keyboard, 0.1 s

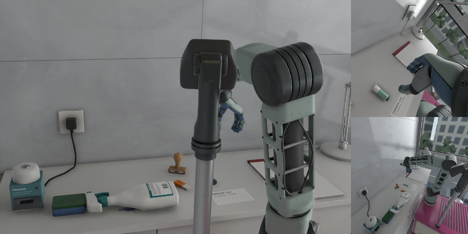R 183 449 1188, -14 99 0, 93 14 35, 43, tips 13 11 105, 18 67 105, 3 68 105, -10 69 102, -23 70 91. Camera 1441, 1 33 94, 100 -2 0

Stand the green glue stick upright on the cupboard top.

> a9 f20 s1 k3 e1 l2 x1
